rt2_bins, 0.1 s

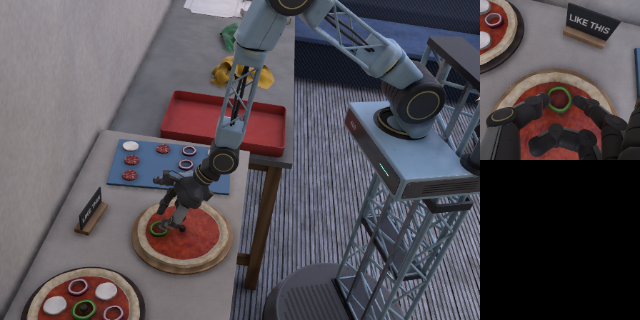R 736 1 73, 56 -5 -83, -9 -100 0, 38, tips 0 -29 176, 30 128 154, 0 32 178, -30 -25 119. Camera 908 1061 1162, -26 -74 -62, -96 24 12

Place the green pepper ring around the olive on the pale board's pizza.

0 129 128 126 128 128 128 192 128 128 128 128 128 128 128 128 128 128 128 128
